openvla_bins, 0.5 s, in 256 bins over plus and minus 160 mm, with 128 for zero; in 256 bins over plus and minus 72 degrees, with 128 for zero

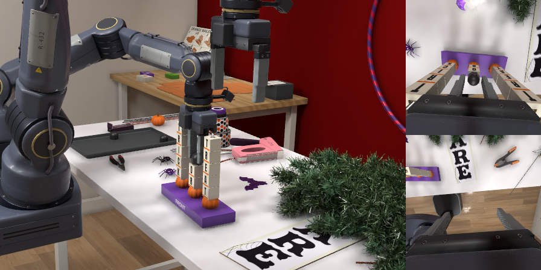R 59 -80 973, -3 96 27, 54 25 -80, 110. L -14 52 1390, -3 96 28, 47 26 -85, 38. Base. Camera 571, 3 -96 -27

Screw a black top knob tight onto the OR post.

128 128 128 128 128 128 255 128 128 128 130 27 99 88 128 128 128
